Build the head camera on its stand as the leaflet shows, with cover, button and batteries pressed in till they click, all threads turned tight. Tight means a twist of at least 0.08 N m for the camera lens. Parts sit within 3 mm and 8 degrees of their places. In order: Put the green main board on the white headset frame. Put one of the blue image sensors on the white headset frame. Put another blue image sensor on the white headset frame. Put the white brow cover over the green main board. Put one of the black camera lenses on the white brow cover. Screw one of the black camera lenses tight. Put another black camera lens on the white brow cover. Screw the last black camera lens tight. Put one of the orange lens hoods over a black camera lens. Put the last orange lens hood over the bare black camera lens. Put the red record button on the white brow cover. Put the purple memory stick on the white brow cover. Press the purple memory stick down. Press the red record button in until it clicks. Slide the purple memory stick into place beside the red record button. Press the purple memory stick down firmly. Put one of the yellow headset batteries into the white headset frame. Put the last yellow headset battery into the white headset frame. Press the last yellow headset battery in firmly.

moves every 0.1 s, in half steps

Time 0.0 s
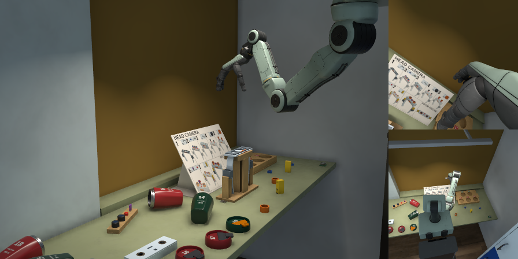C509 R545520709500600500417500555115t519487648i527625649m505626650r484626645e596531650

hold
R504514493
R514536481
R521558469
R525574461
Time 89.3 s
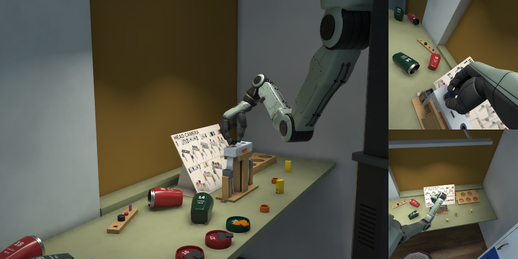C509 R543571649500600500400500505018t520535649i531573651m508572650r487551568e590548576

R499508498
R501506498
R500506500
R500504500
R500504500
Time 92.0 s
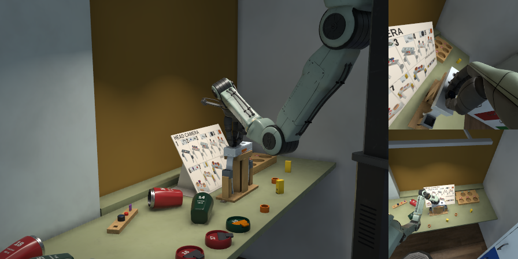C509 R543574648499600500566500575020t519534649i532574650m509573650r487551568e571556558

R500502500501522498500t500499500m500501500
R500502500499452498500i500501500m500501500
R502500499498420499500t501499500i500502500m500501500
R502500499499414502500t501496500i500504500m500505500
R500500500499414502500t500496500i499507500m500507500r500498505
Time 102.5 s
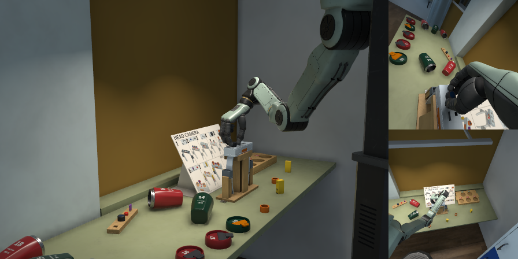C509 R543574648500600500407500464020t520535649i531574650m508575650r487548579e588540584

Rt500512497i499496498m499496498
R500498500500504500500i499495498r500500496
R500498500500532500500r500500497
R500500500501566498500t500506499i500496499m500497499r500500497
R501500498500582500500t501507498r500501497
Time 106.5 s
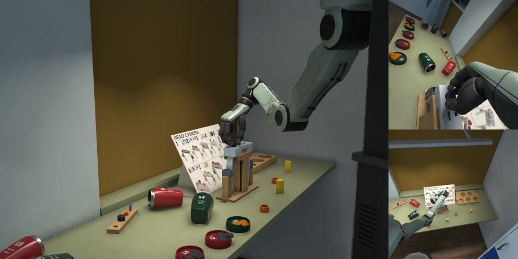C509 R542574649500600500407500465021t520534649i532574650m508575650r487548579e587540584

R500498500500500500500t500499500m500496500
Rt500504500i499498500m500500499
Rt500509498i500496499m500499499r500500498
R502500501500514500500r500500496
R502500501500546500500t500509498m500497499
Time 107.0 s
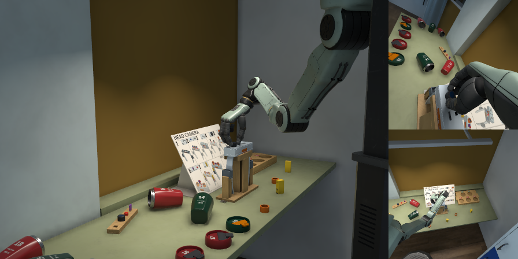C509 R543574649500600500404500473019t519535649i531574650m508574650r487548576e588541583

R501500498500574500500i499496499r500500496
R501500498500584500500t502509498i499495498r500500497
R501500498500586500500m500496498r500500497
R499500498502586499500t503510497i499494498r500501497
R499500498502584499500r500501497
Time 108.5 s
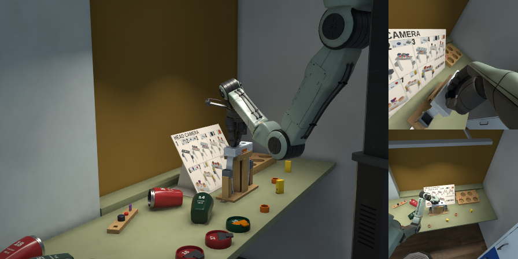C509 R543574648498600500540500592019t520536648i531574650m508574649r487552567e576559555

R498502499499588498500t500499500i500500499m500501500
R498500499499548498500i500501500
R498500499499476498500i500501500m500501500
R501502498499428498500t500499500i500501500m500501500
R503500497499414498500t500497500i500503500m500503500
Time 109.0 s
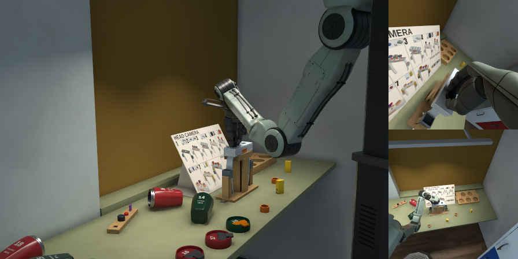C509 R543574648500600500544500590023t519534649i531576650m508576649r487552567e573557556

R502500499500414500500t500497500m500503500
R499500502499416502500t500499500i500502500
R499500502500420500500i500502500m500502500r500498503
R502500501500420500500r500497507
R502500501499420502500r500497508
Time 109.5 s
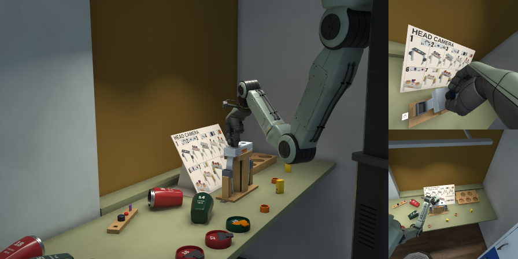C509 R543574648501600500468500595028t519532649i531579650m508579649r487549572e585562553

R499500502499422502500i499501500r500499507
R499500502498422501500m500501500r500500505
R499500502498420501500r500500504
R500500500499418502500
R500500500499416502500
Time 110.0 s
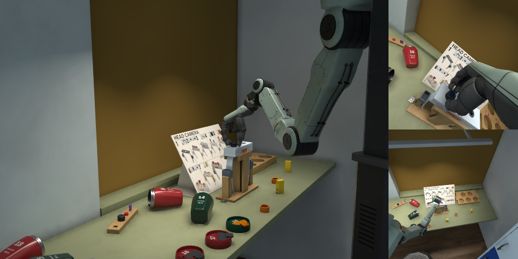C509 R543574649500600501411500547029t519532649i531580650m508580649r487549580e590558563

R502500501498412499500
R499500502498412499500t500503500i500497500m500498500
R499498502498414501500t500505500i500495500m500496500
R500498500498416501500t500505500i500494500
R500498500498440499500t500501500i500494500m500496501
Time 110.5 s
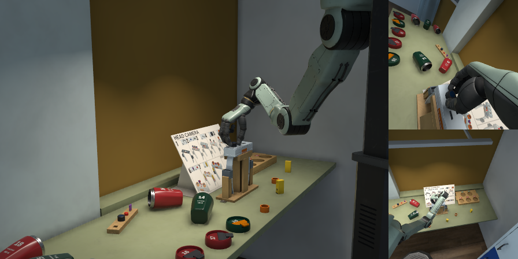C509 R543574649500600500405500469022t520535649i531576651m508577649r487549580e589543581

R498496499498474499500t500499500i500499500m500496501
Rm500495500
Rm500494499
R502500501500502500500t500505499i500496499m500498499
R502500501500526500500t500510498i500494499m500498499r500500497
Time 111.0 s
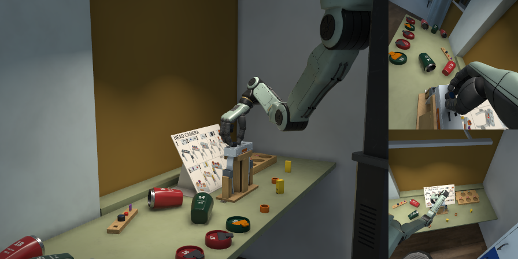C509 R543574649500600500406500467021t520534649i531574650m508573650r487549580e587540584

R500500500500560500500m500497498r500500496
R501500498500580500500t501510498m499496498
R501500498500586500500t502510498i499495499m499495498r500500497
R501500498500588500500t502511497i499495498m499494498r500500497
R499502498502586501500t502512497i498494498r500500497
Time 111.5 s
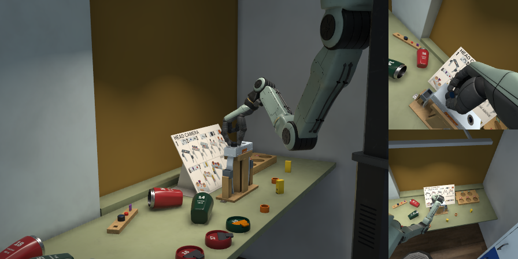C509 R543574649500600499409500542019t519535649i531573650m508573650r487549574e591554568

R499502498502584499500r500501497
R501500498501582498500m500495498r500501497
R500500500500580500500r500501497
R498502499501578498500
R498502499501578498500t503512497r500501498
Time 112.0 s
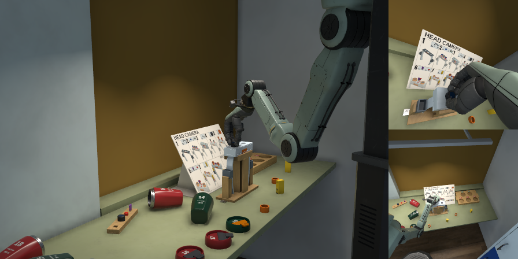C509 R543574649499600500464500593019t519535649i530573650m508573650r487550569e587562555

R499500498501578498500
R499500498501578498500r499501498
R498502499501580498500
R498502499499582498500
R498502499499584498500t501507499i500496499m500497499
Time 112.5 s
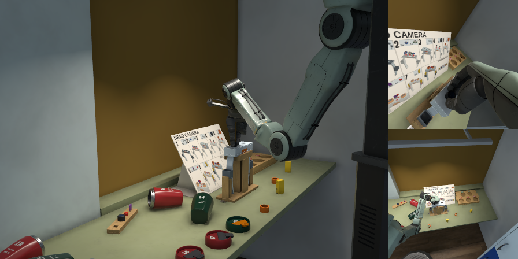C509 R543574648499600500538500592019t520535649i531573650m508573650r486551567e577560554

R496502499499586498500t500501500i500499500m500499500
R496500499499580498500t500499500i500501500m500501500r500500501
R498500499499522498500
R498502499499452498500t501499500i500501500m500501500
R501500498498420499500i500501500m500501500
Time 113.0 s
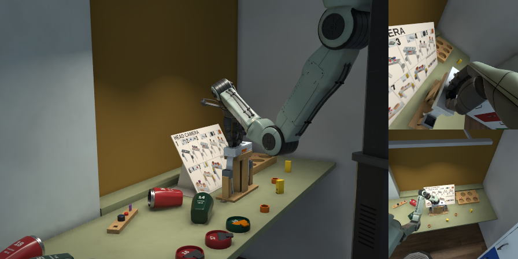C509 R542574648500600500552500585022t520533649i531575650m508575650r486551568e572556558

R502498499500414500500t500496500i500504500m500504500
R500500500500414500500i499506499m500507499r501498504
R499502502500418500500t500499499m500505499r501499506
R499500502499422502500t500501500i500502500m500502500r500499506
R502500501499422502500r500499506
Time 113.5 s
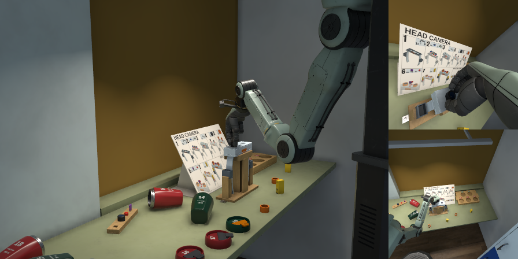C509 R542574649501600500476500597031t520531649i530581650m508581650r486550575e583562553

R502500501499422502500t500501500r500499505
R502500501499422502500r500499504
R499500502499420502500
R499502502498420501500
R499500502498418501500
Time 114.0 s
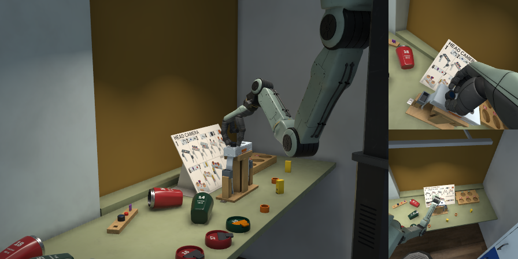C509 R543574649500600501416500554030t520532649i531581650m508581650r486548579e590559562

R500500500498416499500
R502500501498414499500i500499500m500499500
R500500500498412501500t500504500i500496500m500496500
R499498502498414501500t500505500i500494500m500495500
R500498500498424499500t500505500i500494500m500495500
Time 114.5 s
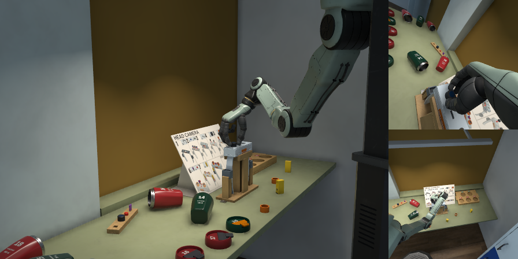C509 R543574649500600501403500476022t520535649i531577650m508576650r486548579e589545579

R498498499498456499500t500499500i500494500m500495500
R498498499498486499500i500499500m500495500
Rm500495500
R502498501500500500500t499502499i500498499m500499499
R502500501t500507499i500495499m500499499r500500499
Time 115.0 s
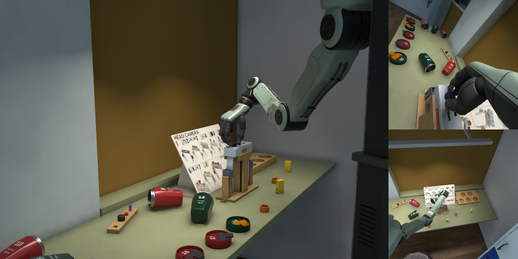C509 R542574649500600500407500464021t520533649i531575650m508572650r486548579e587540584

R502500501500508500500r500500497
R500500500500540500500t500507499i499495499m500497499r500500496
R501500498501570498500t500507498r500500496
R501500496500584500500t501508498i499494498m500496498r500500497
R501502498500588500500t502509498i499494498r500500497
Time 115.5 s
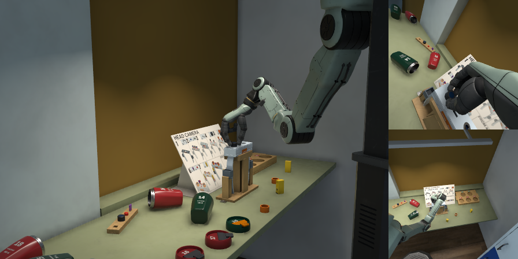C509 R543574649500600500401500516019t519535649i531573650m508572650r486548574e590550574

R501502498500588500500t503511497i499494498m500495498r500501497
R499500498502584501500r500501497
R499500498502582501500r500501497
R499500498501582498500r500501497
R499502498501580498500
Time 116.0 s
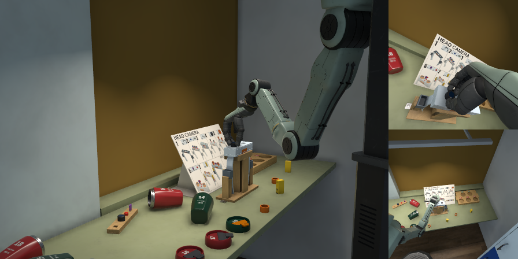C509 R543574649500600499443500582018t519535648i531573650m508571650r486550569e589560558

R499502498501578498500r500501498
R499502498501578498500
R496502499501578498500
R496502499501580498500
R496502499501582498500
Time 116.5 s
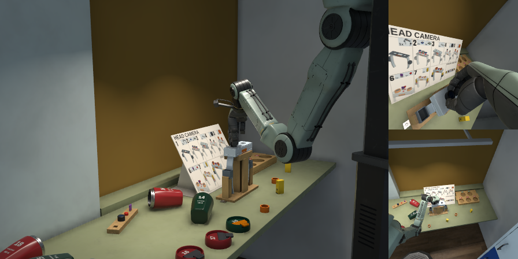C509 R543574649499600500514500599018t519535648i531573650m508571650r486551567e581561553

R496502499501584498500t503510498m500496498r500501500
R497502497499586498500t501504499i499497499m500498499
R496502499499586498500t500499500i500501500m500501500r500499500
R496502499501560498500r500499500
R496502499501492498500t500499500i500501500
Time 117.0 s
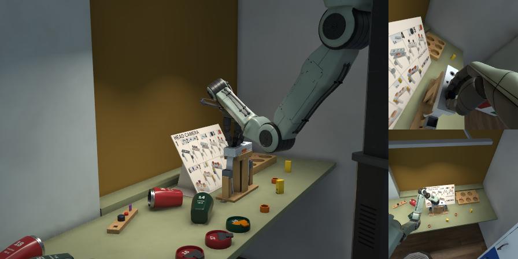C509 R543574649500600501570500571021t519533648i531574650m508573650r486551567e569554560

R499502498498436499500i500501500m500501500
R501500498498416499500t501498500i500502500m500502500
R500500500500414500500t500496500i500504500m500504500
R500502500500414500500t500498500i500504500m500504500
R500502500500418500500m500503500r500500501
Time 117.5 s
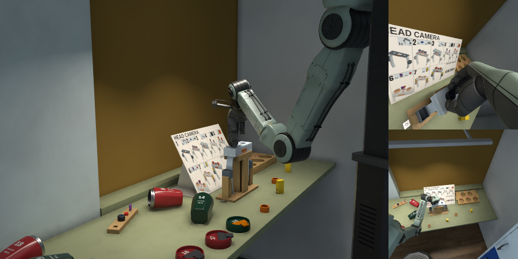C509 R543574648501600500508500600028t519530648i531579650m508577650r486551567e580561553

R500500500499420502500t500501500m500503500r500498506
R502498501499418502500r500499506
R501500502499418502500i499500499r500499507
R499500502499420502500r500499506
R499500502498420501500r500499505
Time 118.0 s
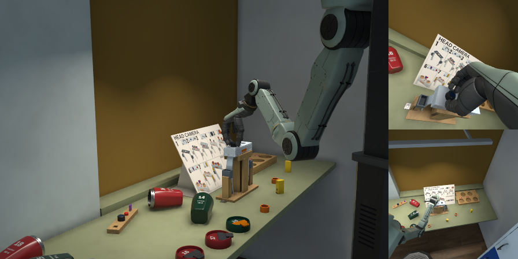C509 R542574648501600501430500572030t519531648i531580649m508580650r486548577e588561558

R502500501498418501500r500500503
R502500501498416501500
R500500500498416501500i500501500
R499498502498416499500t500504500i500497500m500496500
R499498502498414499500t500505500m500495500
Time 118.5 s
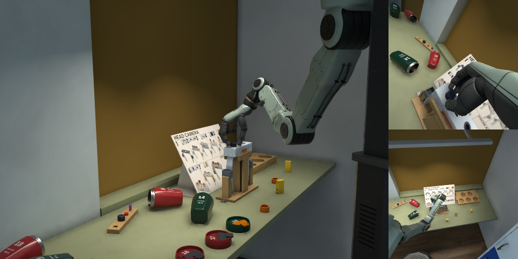C509 R543574649500600501400500508028t519532648i531580649m508579650r486548579e590550574

R500498500498428501500m500495500
R500498500499464502500t500499500i500497500m500495500
Ri500497500m500495500
Ri500499500m500498500
R501500498498500499500t501505499m500499499
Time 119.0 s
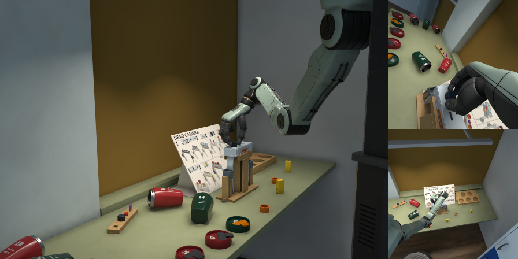C509 R543574649500600500403500476022t519533649i531575650m508572650r486548579e589543581

Rt501508499r500500497
Rt501506499r500500496
R498500499500518500500t501506499i500499500m500498499
R499500498501552498500t500506498i499498499m500497498r500500497
R501502496501576498500t501508498i499497499m500496498r500500497
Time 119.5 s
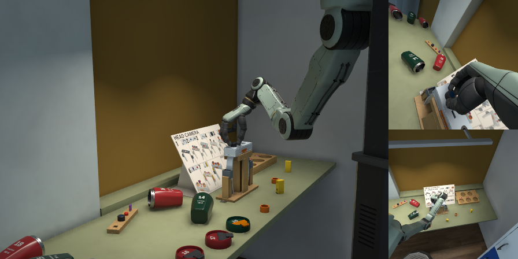C509 R543574649501600500400501501020t519536648i530576649m508573649r486549574e590547578

R501502496500584500500t501510498i499497499m500495498r500500497
R501500498502586501500t502511497i500496499r500501497
R501502498502586501500t502512497i500495499m499494498r500501497
R499502498500584500500r500501497
R499502498500582500500t502512497m499493498r500501497
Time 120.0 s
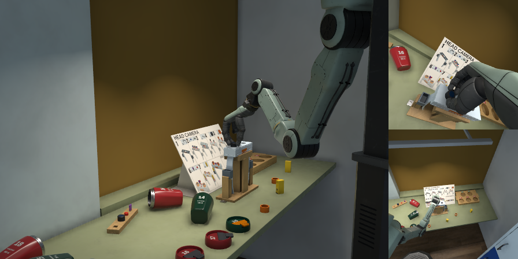C509 R543574648499600499431500573018t519537648i531575649m508573649r486550569e590559560

R499502498501580498500r500501498
R499502498501568498500
R498502499502536499500r500501499
R500502500
hold
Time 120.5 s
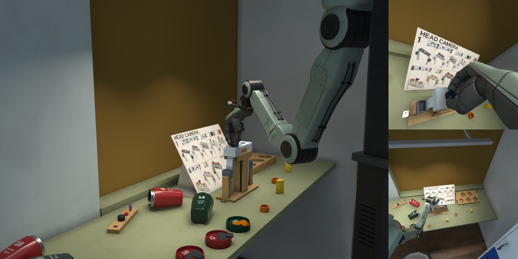C509 R543574648500600501464499593018t519537648i531575649m507572650r486551567e586562554

Rt501511498m500495498
R500502500498514499500
R498502499498544499500t502515496i499493498m500493497
R499504498500566500500t502517494i498492497m500491496
R499502498501550498500t503518494
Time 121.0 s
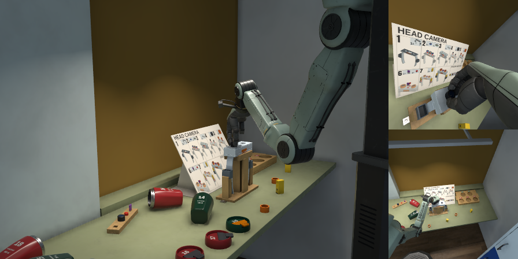C509 R543574648499600500496500600017t517537648i531575649m508573650r486551567e583562553

R498502499501520498500
Rt505517495i499492498m500490496
hold
R500502500
R500502500500504500500
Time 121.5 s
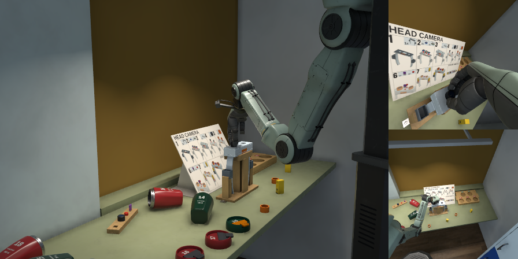C509 R543575648500600500500500600017t518537648i531575649m508573649r486551567e582562553

R498502499500532500500t505519494i498491497m499490496
R498502499498564499500
R498502499500560500500
R498502499500530500500
hold
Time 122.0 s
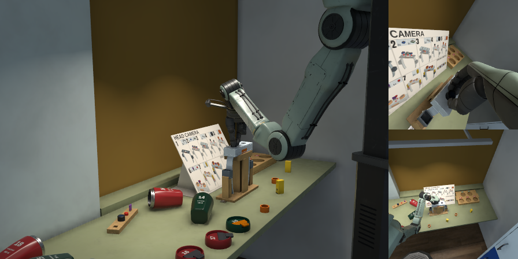C509 R543575648500600500535500594017t515538648i531574649m508574650r486551567e576559554

Rt510519495m500488496
hold
R501502498501518498500t510520494m499488495
R501502498500544500500
R500502500500544500500
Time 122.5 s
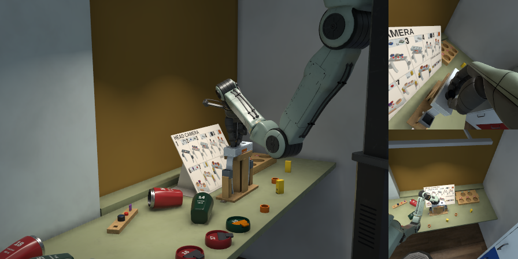C509 R543575648499600500552500585016t514538648i531574649m508573650r486551567e574558556

hold
R500500500498508499500t513520494i498491497
hold
R500500500500502500500t514520494
R500500500500494500500
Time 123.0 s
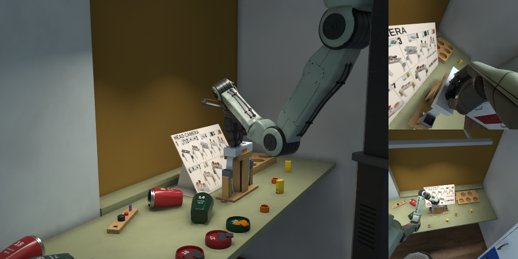C509 R543575648500600500556500583016t514538647i531574649m507573650r486551567e572556557

R500500500500482500500t514519494
R500498500500484500500t507509498i499496499m500495498
R500498500500494500500t499500500i500499500m500501500
Ri500500499
Rt499500500i500500499m500501500
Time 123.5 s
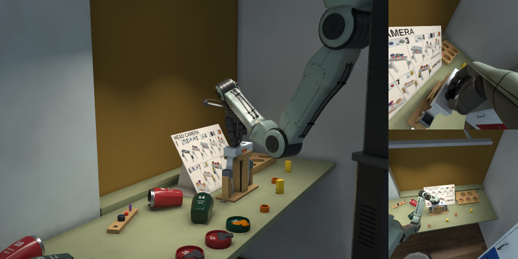C509 R543574648500600500548500588019t514537648i532575649m507574650r486551567e574558556

Rt500500499i500501500m500501500
Rt500499500m500502500
Rt501495500i499505501m500506500r500499501
Rt504493501i499507501m500508500r500498506
Rt504495501r500497508
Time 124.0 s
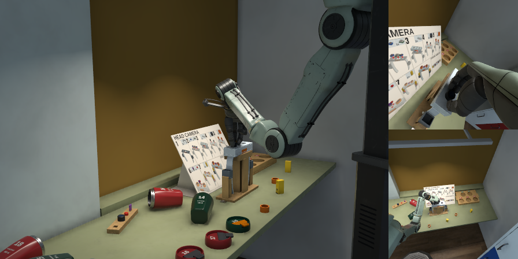C509 R543574648500600500549500587032t516531648i531582650m507581650r486549571e574558556

Rt504498501i500502500m501502500r500498508
Ri500499500r500500506
hold
Rr500500502
hold
R500498500t501500500r500500501
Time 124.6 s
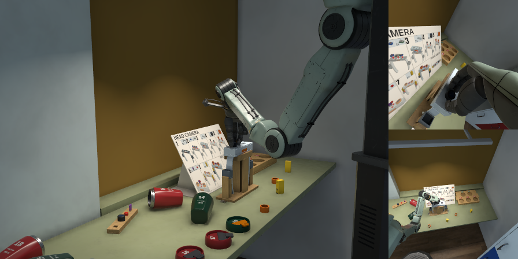C509 R543574648500600500549500587033t519530649i531582650m508582650r486548579e574558556

R500494500
R500490500
R500486500
R500480500
R500478500t500501500
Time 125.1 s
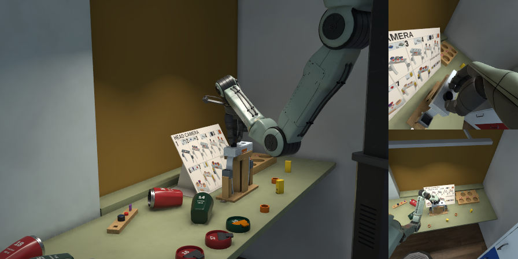C509 R543571648500600500549500587033t519530649i531582650m508582650r486549580e573557557

R490472493500496500500t500497500i500503500m500503500
R474464482500490500500
R451466466500482500500
R429478451500476500500i500501500
R415490441500472500500
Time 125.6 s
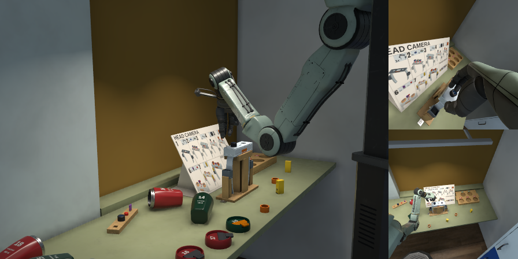C509 R530563640500600501535500594039t519527649i531585650m508585650r486549580e569556556

R413496438498470499500
R415500441498468499500
R415504441500466500500
R415506441499464502500
R415508441499464502500
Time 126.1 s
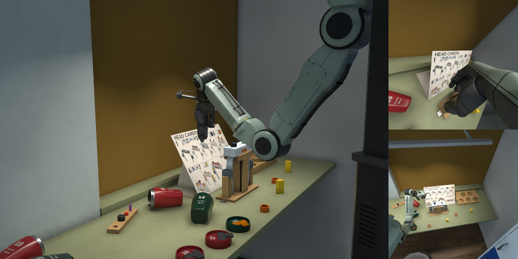C509 R506564623500600500503500600039t519527649i531585650m508585650r486549580e563557547

R415510441499464502500
R414514443499464502500
R418516444498464501500
R420518444498464501500
R420520444499464502500
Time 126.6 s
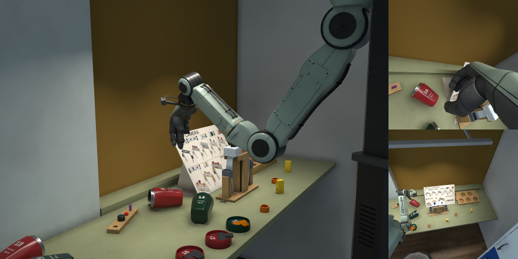C509 R483568607501600500469500595039t519527649i531585650m508585650r486549580e558557541

R420524444499464502500
R419528446499462502500
R421530447499462502500
R423534447499464502500
R423540447499464502500
